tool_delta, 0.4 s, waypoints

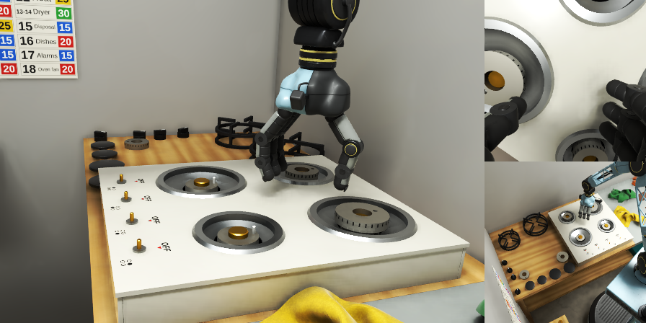R 122 250 765, -1 100 2, -89 -1 46, 96, tips 0 -61 176, 30 59 178, 0 59 178, -30 58 178. Camera 365, 1 30 95, 100 -4 0

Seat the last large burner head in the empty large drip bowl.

R481603501500501557501t500499500i500501500m500499500r500500500
